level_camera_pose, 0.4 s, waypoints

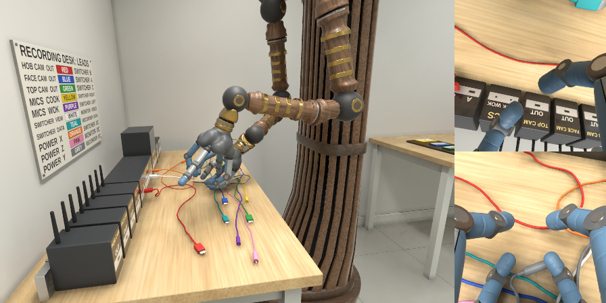R -99 387 1060, -75 58 -33, 9 58 81, 60, tips 0 -40 179, 39 0 179, 0 40 179, -43 1 180. L -94 308 833, -42 91 -7, 85 37 -38, 33, tips 0 26 163, 146 0 158, 0 -26 163, -143 0 160. Base. Camera 436, -1 25 97, 100 3 0
R475597515425558467509558581060t500500500i500500500m500500500r500500500 L476577458458591493585537462033t500500500i500500500m500500500r500500500 B500500500

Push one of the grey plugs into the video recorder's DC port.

R479588513425558467509558581053t500503499i496500498m500495498r506499497 L477577458458591493585537462033r496500497
